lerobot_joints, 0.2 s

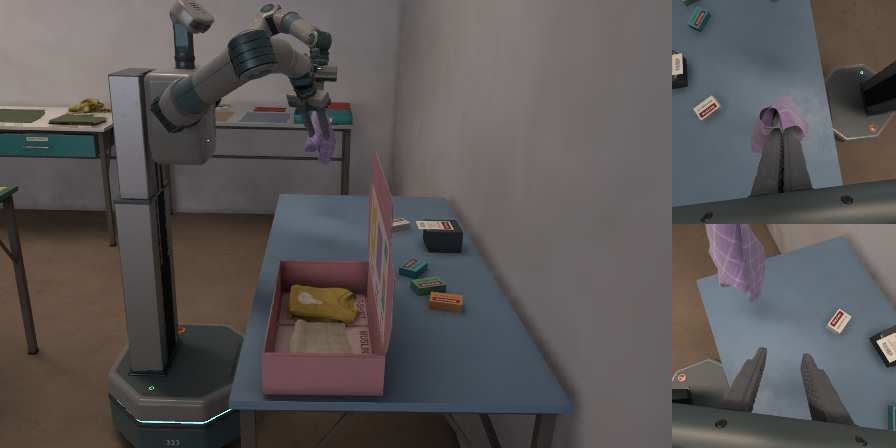R joints 127 45 -111 132 -78 48 25, 492 -78 361, 23 47 -85, 87 -50 -4, 46. L joints 143 45 -129 120 -46 59 -36, 483 167 389, 0 -36 -93, -100 -1 0, 2. Torso joints 739. Base. Camera 531 -1984 752, 1 94 -34, 100 0 3
{"right_j1.pos": 126.8, "right_j2.pos": 44.9, "right_j3.pos": -111.4, "right_j4.pos": 131.5, "right_j5.pos": -77.8, "right_j6.pos": 47.9, "right_j7.pos": 24.8, "right_grip.pos": 36, "left_j1.pos": 142.5, "left_j2.pos": 45.4, "left_j3.pos": -129.1, "left_j4.pos": 120.2, "left_j5.pos": -46.4, "left_j6.pos": 58.8, "left_j7.pos": -35.6, "left_grip.pos": 2, "t1.pos": 738.7, "forward.pos": 0.0, "left.pos": 0.0, "turn_left.pos": 0.0}

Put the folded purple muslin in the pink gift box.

{"right_j1.pos": 121.0, "right_j2.pos": 50.3, "right_j3.pos": -110.8, "right_j4.pos": 133.4, "right_j5.pos": -80.7, "right_j6.pos": 40.7, "right_j7.pos": 15.1, "right_grip.pos": 36, "left_j1.pos": 142.3, "left_j2.pos": 44.4, "left_j3.pos": -127.4, "left_j4.pos": 119.9, "left_j5.pos": -47.9, "left_j6.pos": 61.4, "left_j7.pos": -33.2, "left_grip.pos": 2, "t1.pos": 739.1, "forward.pos": -0.1, "left.pos": 0.0, "turn_left.pos": 0.0}
